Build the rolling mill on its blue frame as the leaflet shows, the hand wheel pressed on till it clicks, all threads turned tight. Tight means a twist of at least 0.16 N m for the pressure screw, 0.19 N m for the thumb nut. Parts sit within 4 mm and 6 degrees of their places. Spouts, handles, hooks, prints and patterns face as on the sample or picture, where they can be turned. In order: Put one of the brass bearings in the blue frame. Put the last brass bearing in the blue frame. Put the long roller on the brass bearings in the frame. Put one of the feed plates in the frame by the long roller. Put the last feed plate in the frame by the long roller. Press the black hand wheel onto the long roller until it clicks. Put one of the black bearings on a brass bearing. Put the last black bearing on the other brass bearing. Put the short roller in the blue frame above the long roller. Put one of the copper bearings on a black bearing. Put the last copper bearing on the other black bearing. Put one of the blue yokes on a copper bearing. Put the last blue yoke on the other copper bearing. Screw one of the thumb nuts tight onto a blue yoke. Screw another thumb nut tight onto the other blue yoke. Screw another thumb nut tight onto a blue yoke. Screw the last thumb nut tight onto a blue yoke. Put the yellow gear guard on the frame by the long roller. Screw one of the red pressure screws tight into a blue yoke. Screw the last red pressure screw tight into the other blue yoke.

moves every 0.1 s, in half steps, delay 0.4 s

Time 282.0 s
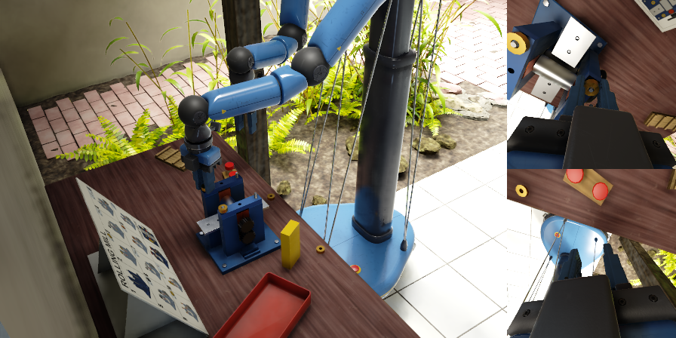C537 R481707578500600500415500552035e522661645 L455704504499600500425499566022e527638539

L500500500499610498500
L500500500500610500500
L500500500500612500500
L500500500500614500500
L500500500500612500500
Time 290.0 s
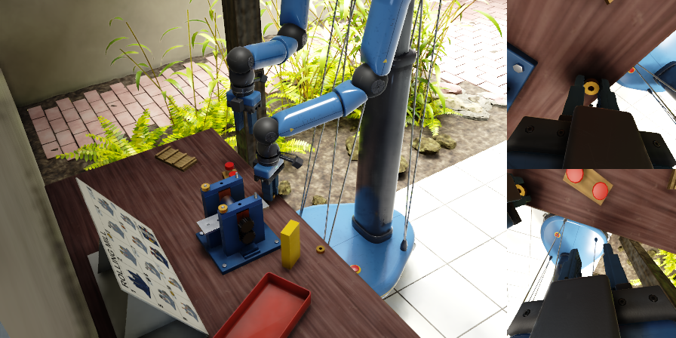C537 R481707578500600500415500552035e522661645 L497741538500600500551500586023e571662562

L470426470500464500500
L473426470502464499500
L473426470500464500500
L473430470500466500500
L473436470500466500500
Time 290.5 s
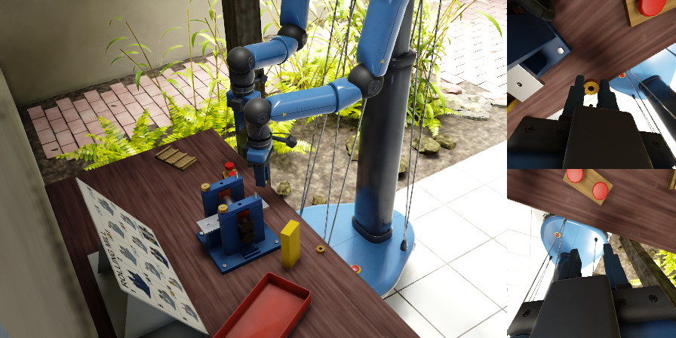C537 R481707578500600500415500552035e522661645 L491721532500600500527500596023e566661560

L473444470499466498500
L473456470499466498500
L473474470500464500500
L474490472500466500500
L478504478500474500500
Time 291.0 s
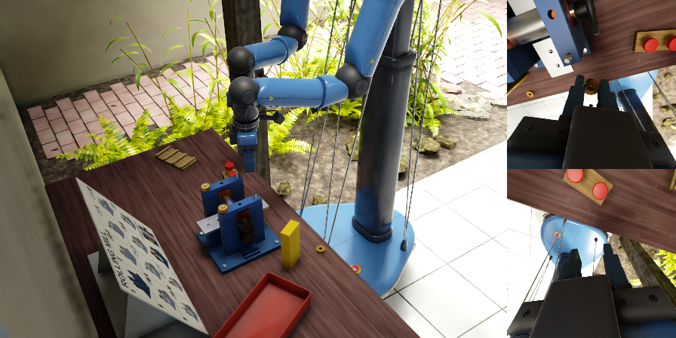C537 R481707578500600500415500552035e522661645 L483702523499600501493499600023e556658554

L486512486500484500500
L496510493500492500500
L499502498
hold
hold
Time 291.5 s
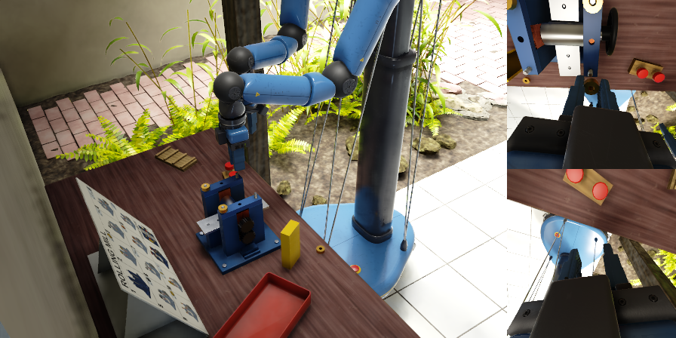C537 R481707578500600500415500552035e522661645 L476696516500600500463500593023e547653549

L500500500501454502500
L500500500501408502500
L500500500500394500500
L500498500500392500500
L501498502500392500500
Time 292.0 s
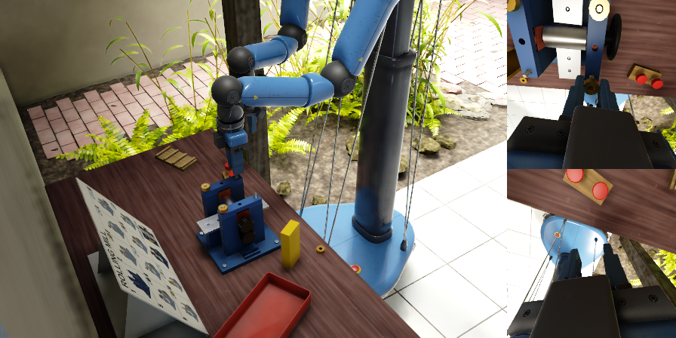C537 R481707578500600500415500552035e522661645 L475698515500600500460500592023e546653548

L501500502500392500500
L500500500501392502500
L500498500501392502500
L500498500502390499500
L500500500502392499500
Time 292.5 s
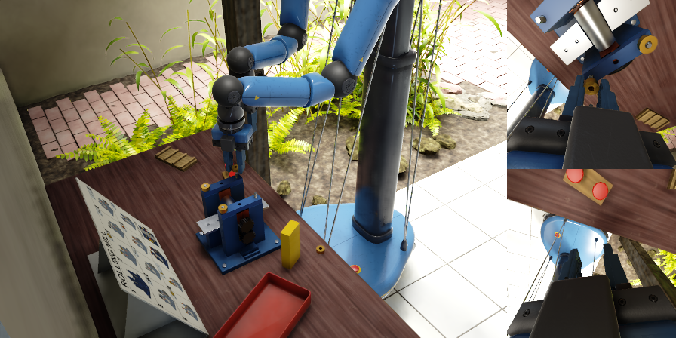C537 R481707578500600500415500552035e522661645 L475698515499600500402499520023e547653549

L500500500500392500500
L500500500500398500500
L499508503500438500500
L501516504499478498500
L502520503
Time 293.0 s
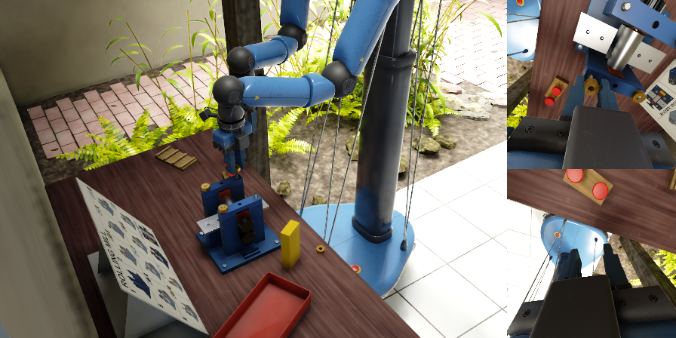C537 R481707578500600500415500552035e522661645 L475698515499600501432500426023e547653549

L501520502
hold
L501504502
L501502502
hold
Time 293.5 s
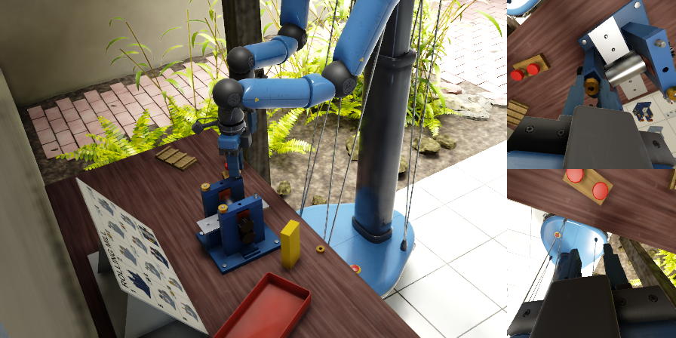C537 R481707578500600500415500552035e522661645 L475701515500600499475499403023e547653549

L501502502500508500500
L501502502500546500500
L501502502500588500500
L501502502500606500500
L501502502500610500500
L501502502500610500500
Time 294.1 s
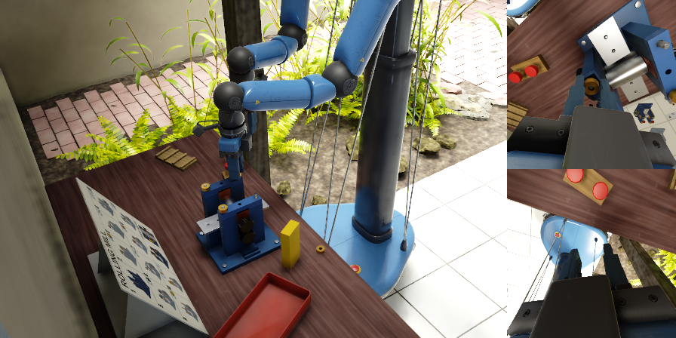C537 R481707578500600500415500552035e522661645 L475702515500600499473499404023e547654549

L501502502499610498500
L500502500497612499500
L500502500500612500500
L500502500500610500500
L500502500500610500500
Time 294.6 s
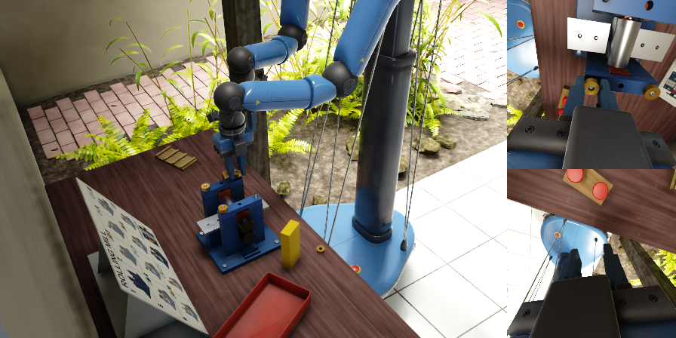C537 R481707578500600500415500552035e522661645 L475702515499600500407499464023e547654549

L500502500500610500500
L498502501500610500500
L498502501497610499500
L498502501498610501500
L498502501500610500500
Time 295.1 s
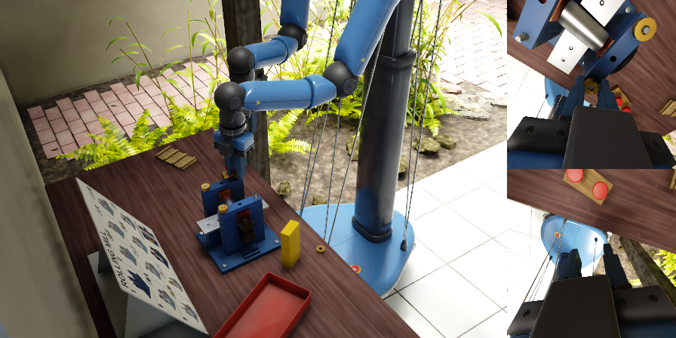C537 R481706578500600500415500552035e522661645 L475702515499600500422499563023e548654549

L498502501500610500500
L498502501498610501500
L498502501498610501500
L498502501498610501500
L499502503500610500500
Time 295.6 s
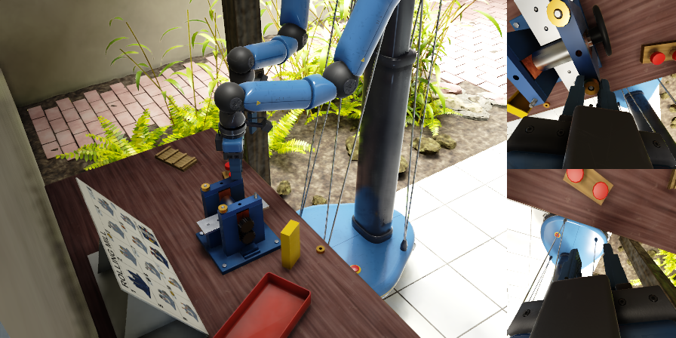C537 R481706578500600500415500552035e522661645 L475702515499600500514500599023e547654549

L499502503500610500500
L499502503498610501500
L499502503498610501500
L499502503500602500510
L499502503500572500508
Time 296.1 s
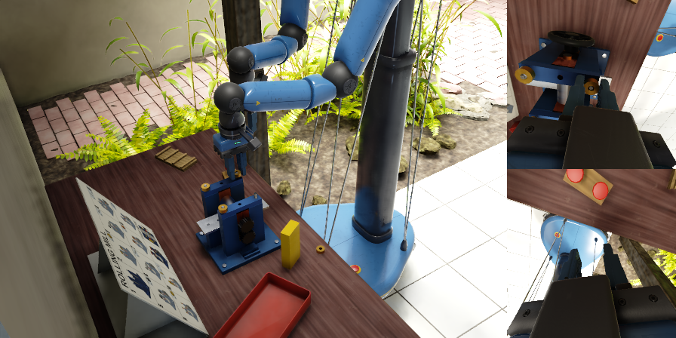C537 R481706578500600500415500552035e522661645 L475702515499600501592501538023e547654549

L499502503500538500500
L499502503500510500500
L500500500500486500500
L500498500500446500500
L500498500500410500500
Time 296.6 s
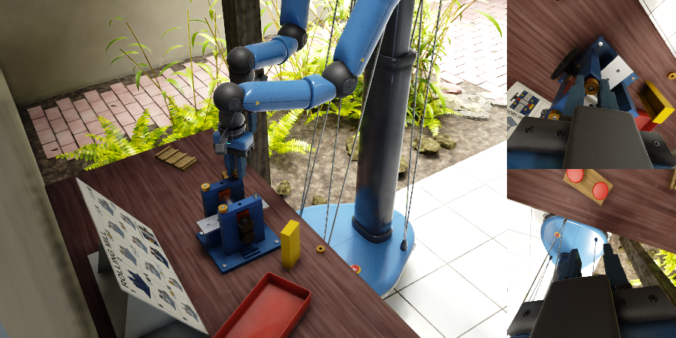C537 R481706578500600500415500552035e522661645 L475702515499600500587501450023e547654549

L500498500500394500500
L500498500501390502500
L500500500501390502500
L500500500502390499500
L500500500502390499500
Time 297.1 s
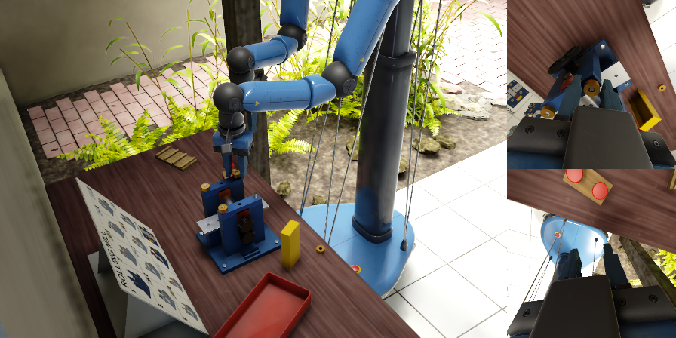C537 R481707578500600500415500552035e522661645 L475703516500600500598500480031e547654549

L500498500500390500500
L502498499500390500500
L501500502501390502500
L501500502503390501500
L500500500502392499500
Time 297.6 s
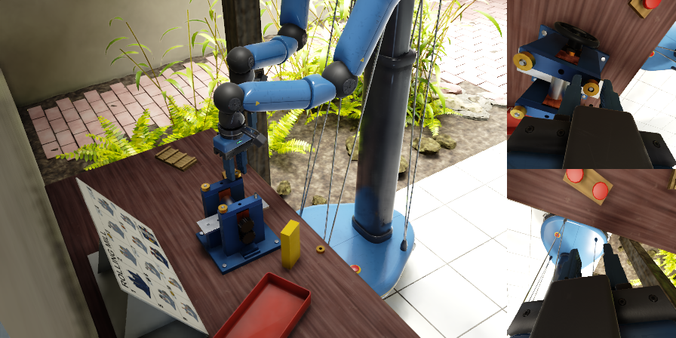C537 R481707578500600500415500552035e522661645 L475703515499600500566500575031e547654549

L500500500500392500500
L500500500500390500500
L500498500500390500500
L500498500501390502500
L500500500501390502500
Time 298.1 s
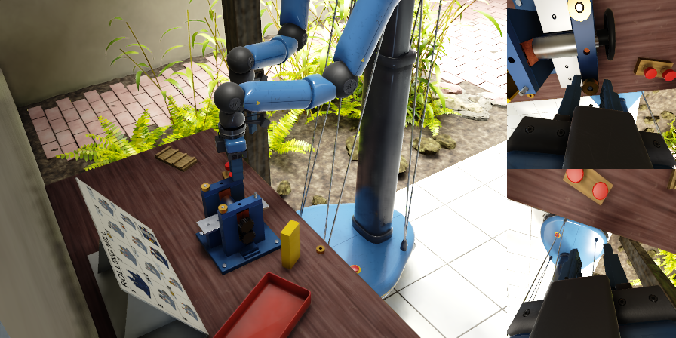C537 R481706578500600500415500552035e522661645 L475702515499600500469500595031e547654549

L502500499502390499500
L500498500502390499500
L500498500500390500500
L501500502500390500500
L501500502501390502500
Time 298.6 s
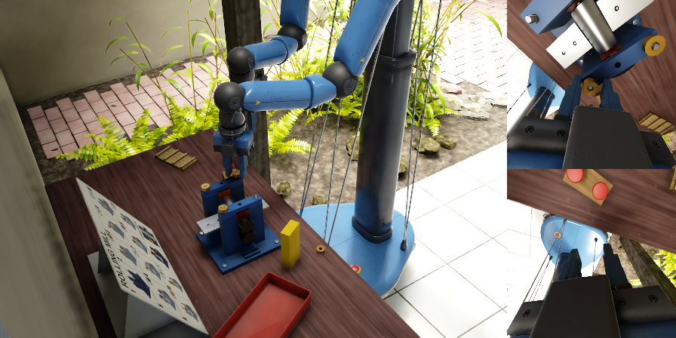C537 R481707578500600500415500552035e522661645 L475703515499600499402499521031e548654549

L500498500501390502500
L502498499500390500500
L500500500500390500500
L500500500500398500494
L500500500500434500500
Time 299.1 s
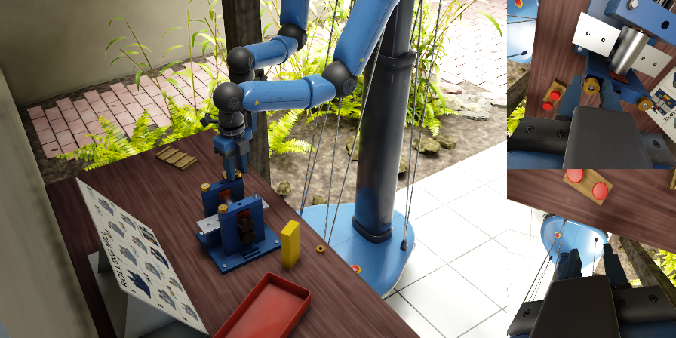C537 R481707578500600500415500552035e522661645 L475702515500600500432500426031e547654549

L500498500500474500500
L501498502500494500500
hold
L501500502500500500494
hold
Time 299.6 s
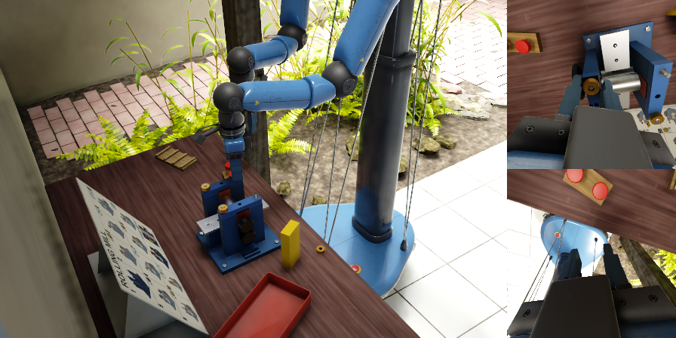C537 R481707578500600500415500552035e522661645 L475702515500600500516500401031e547654549

hold
hold
L501500502500546500494
L501500502500592500500
L501500502500608500500
L501500502500610500500
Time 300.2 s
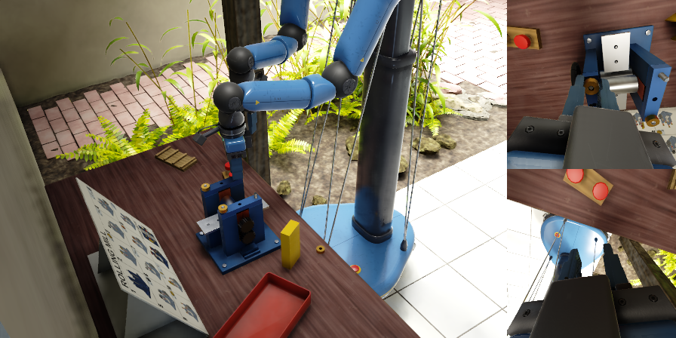C537 R481707577500600500415500552035e522661645 L475702515500600499519500402023e547654549

L500500500500610500500
L500500500500610500500
L500500500498610501500
L500500500498610501500
L498500501498610501500
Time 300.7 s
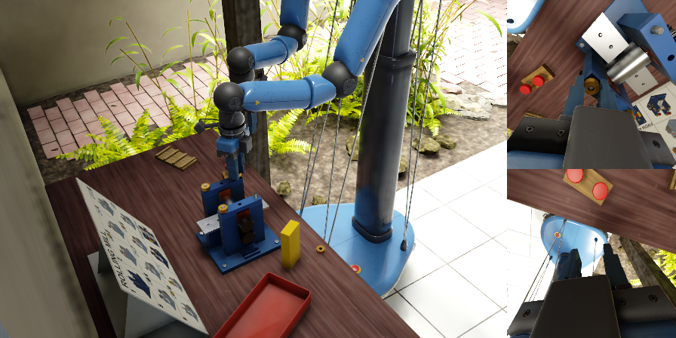C537 R481707578500600500415500552035e522661645 L475702515499600500447499415023e547654549

L498500501500610500500
L498500501500610500500
L500500500498610501500
L500500500498610501500
L500500500499610498500
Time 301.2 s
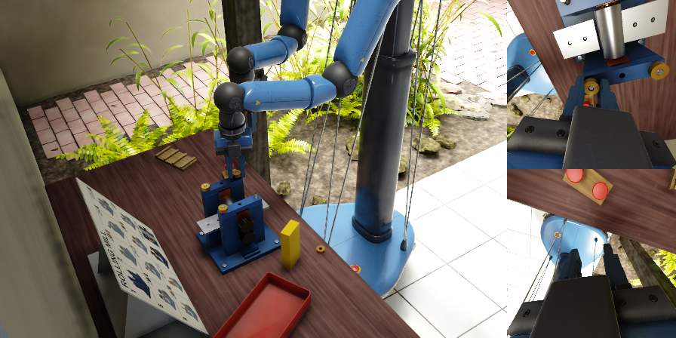C537 R481707578500600500415500552035e522661645 L475702515499600500400499503023e548654549

L498500501499610498500
L498500501498610501500
L498500501498610501500
L498500501498610501500
L499500503498610501500
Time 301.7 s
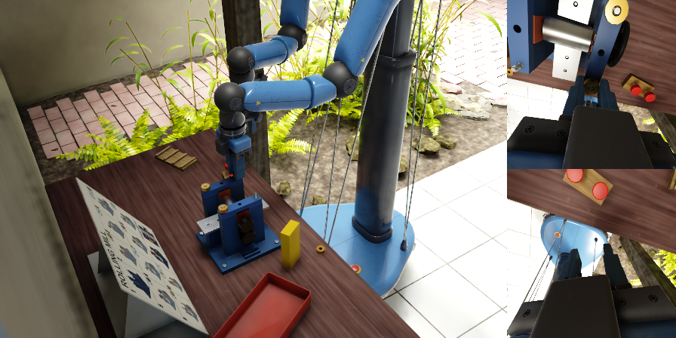C537 R481707578500600500415500552035e522661645 L475702515499600500453499588023e547654549

L499500503498610501500
L499500503500610500500
L499500503500610500500
L499500503498610501500
L499500503498610501500
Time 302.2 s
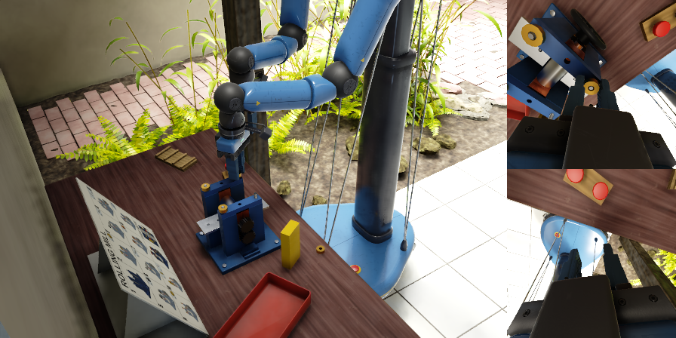C537 R481707578500600500415500552035e522661645 L475702515499600500552500585023e547654549

L499500503500610500500
L499500503500604500510
L501500502500572500508
L499500503500536500500
L499500503500508500500
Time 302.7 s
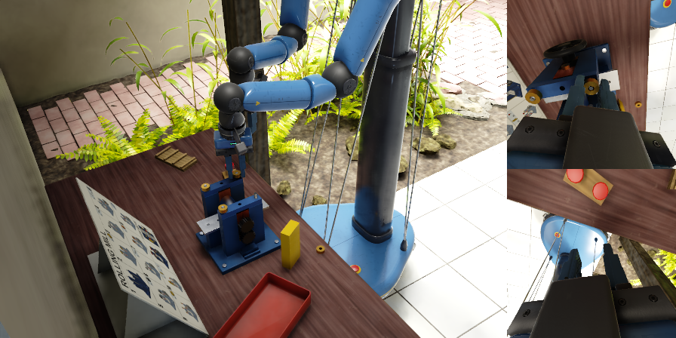C537 R481707578500600500415500552035e522661645 L475702515499600500600501498023e547654549

L499500503500486500500
L499500503500446500500
L499500503500408500500
L499500503500392500500
L500500500500390500500
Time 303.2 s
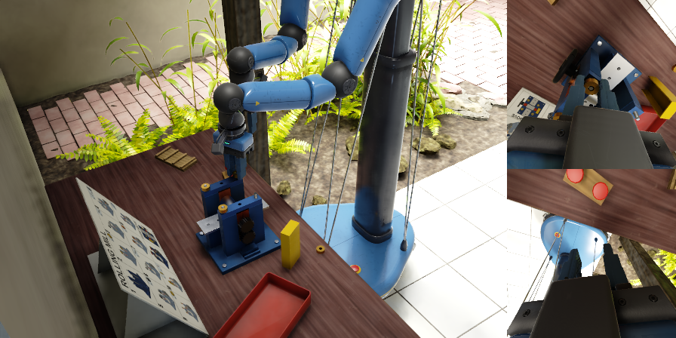C537 R481707578500600500415500552035e522661645 L475703515500600500584500446023e547654549

L502500499501390502500
L502500499501390502500
L500498500502390499500
L500498500502390499500
L500500500500390500500
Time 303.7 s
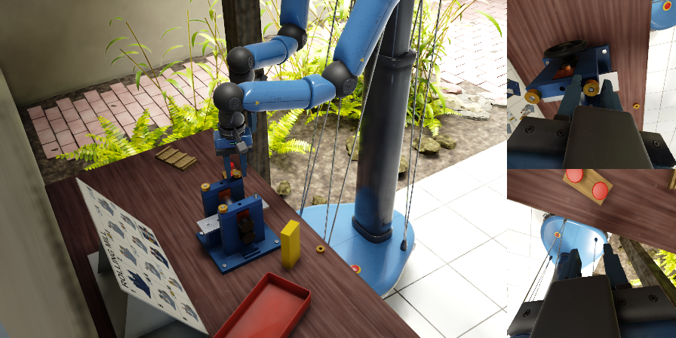C537 R481707578500600500415500552035e522661645 L475703516499600500598501522031e547654549

L500500500500390500500
L500500500501390502500
L500498500501390502500
L500500500502390499500
L500500500502390499500
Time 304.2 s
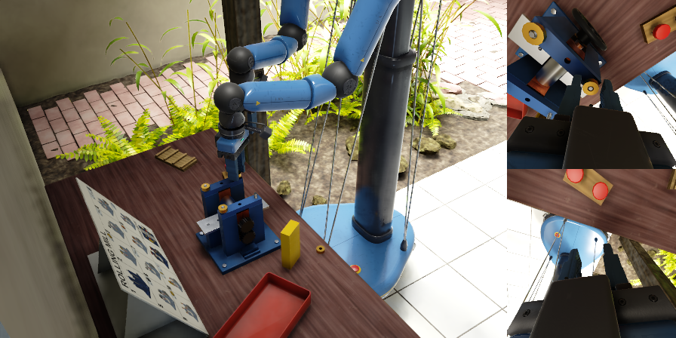C537 R481707578500600500415500552035e522661645 L475703515499600500530500595031e548654549

L500500500500392500500
L500498500500390500500
L501498502501390502500
L501500502501390502500
L502500499500390500500
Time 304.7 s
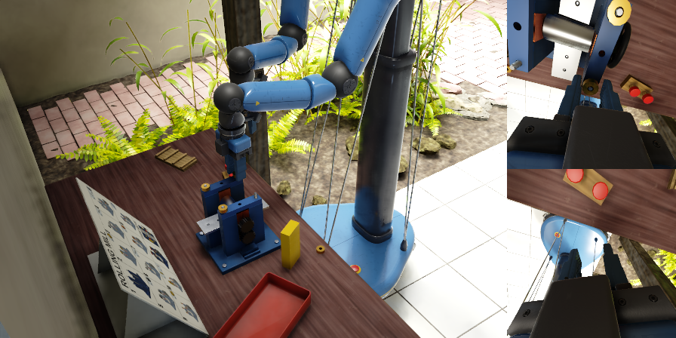C537 R481707578500600500415500552035e522661645 L475703515499600500433500574031e547654549

L502500499502390499500
L500500500500390500500
L500498500500390500500
L500498500501392502500
L500498500501392502500
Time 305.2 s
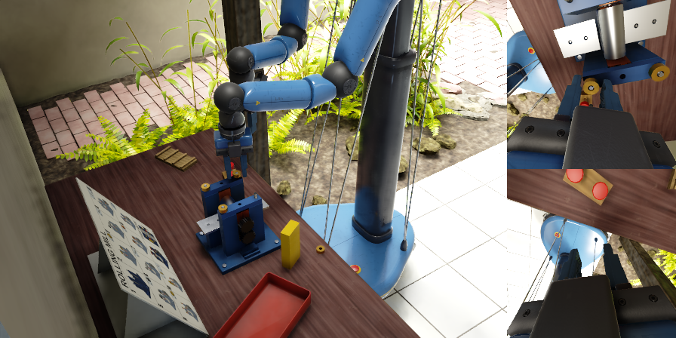C537 R481707578500600500415500552035e522661645 L475703515499600499402499480031e547654549

L501500502500390500500
L501500502500396500494
L500500500500434500500
L500500500500474500500
L500500500500492500500
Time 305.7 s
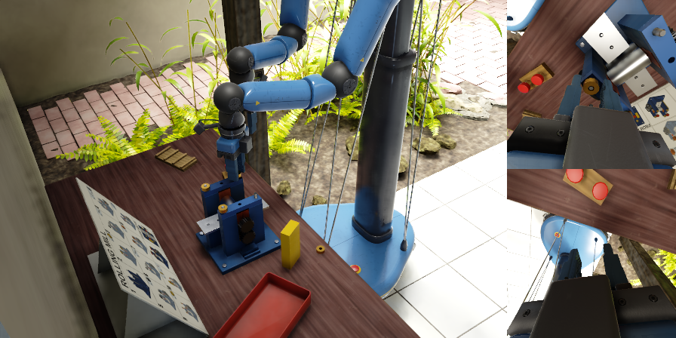C537 R481707578500600500415500552035e522661645 L475703515499600500468500405031e547654549

L500500500500498500494
hold
hold
hold
L501498502500500500494
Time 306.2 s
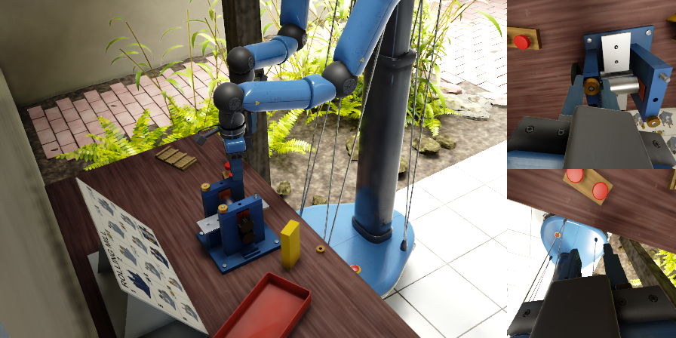C537 R481707578500600500415500552035e522661645 L475703515500600500520500402025e547654549

hold
hold
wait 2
L501498502500546500500
L501500502500594500500
L501500502500610500500
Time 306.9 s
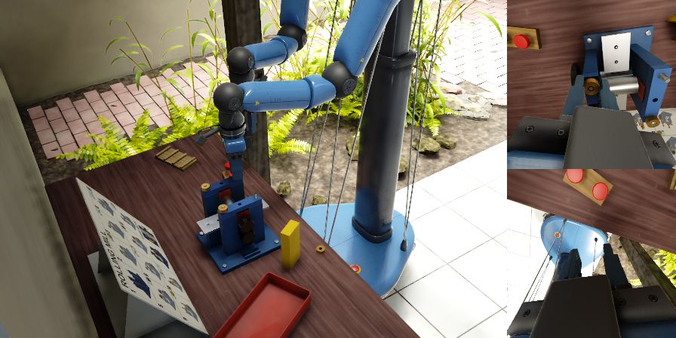C537 R481707577500600500415500552035e522661645 L475703515500600499520500402023e547654549

L501500502500608500500
L501500502500608500500
L500500500500610500500
L500500500498610501500
L500500500498610501500
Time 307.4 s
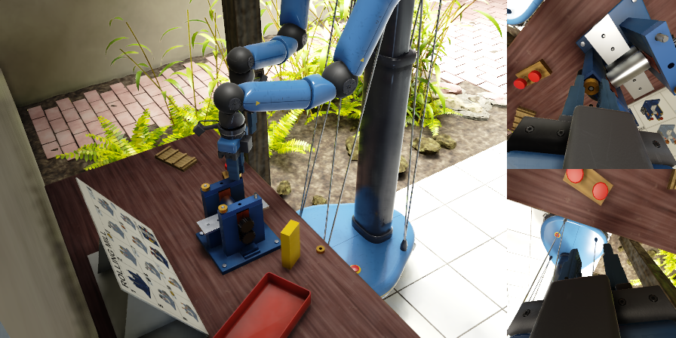C537 R481707578500600500415500552035e522661645 L475703515499600500456499410023e547654549

L500500500497610499500
L500500500498610501500
L498500501500610500500
L498500501500610500500
L498500501498610501500
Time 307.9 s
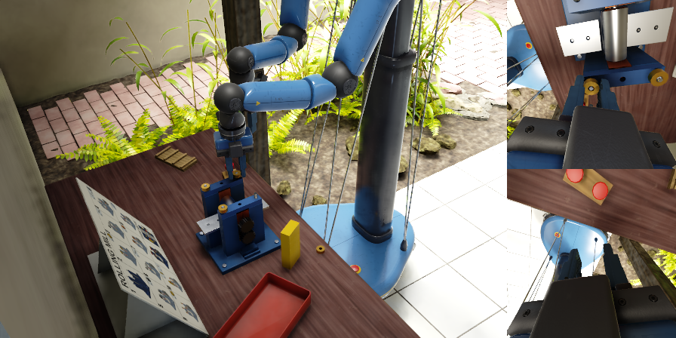C537 R481707578500600500415500552035e522661645 L475703515499600500400499493023e548654549

L500500500498610501500
L498500501500610500500
L498500501497610499500
L498500501498610501500
L498498501500610500500
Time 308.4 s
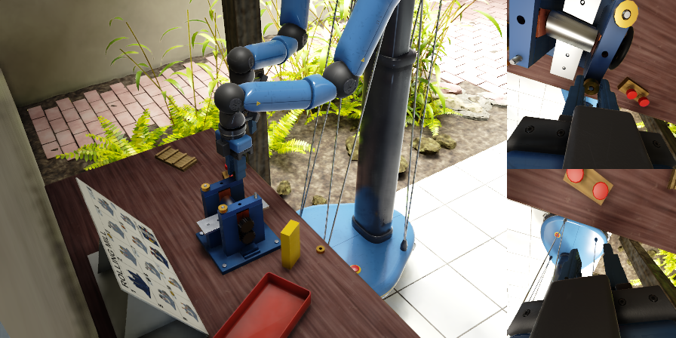C537 R481707578500600500415500552035e522661645 L475703515499600500444499583023e548654549

L498498501498610501500
L499498503498610501500
L499498503498610501500
L499500503498610501500
L499500503498610501500
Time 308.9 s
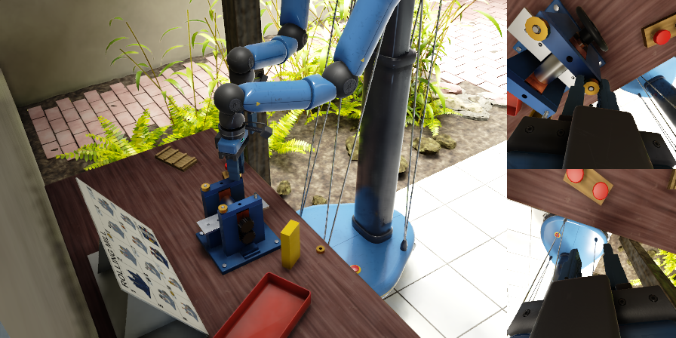C537 R481707578500600500415500552035e522661645 L475703515499600500543500590023e547654549

L499500503498610501500
L499500503500610500500
L499500503500604500510
L499500503500572500507
L499498503500536500500
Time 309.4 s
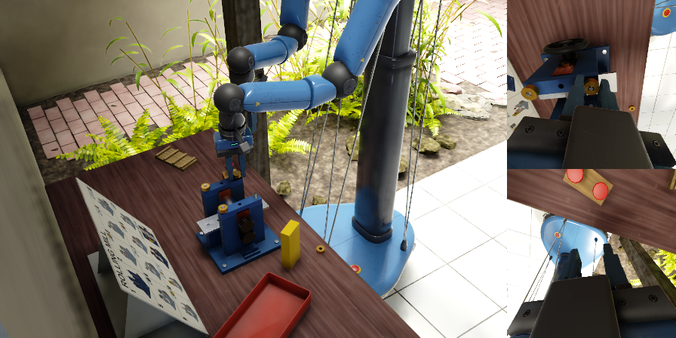C537 R481707578500600500415500552035e522661645 L475703515499600500600501508023e547654549

L500498500500508500500
L500500500500486500500
L500500500500446500500
L502500499500410500500
L502500499500394500500
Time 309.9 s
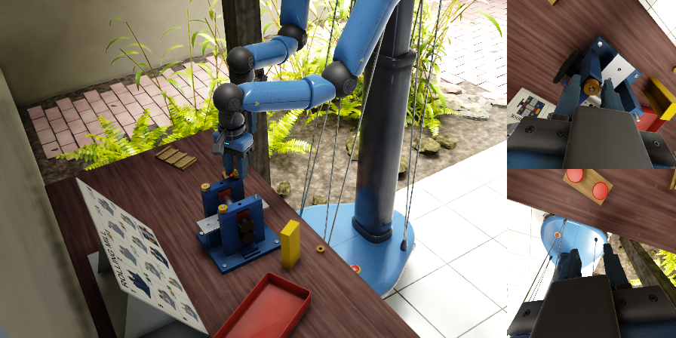C537 R481707578500600500415500552035e522661645 L475703516500600500584500446033e547654549

L500498500500390500500
L500498500501390502500
L501500502501390502500
L501500502502390499500
L500500500502392499500
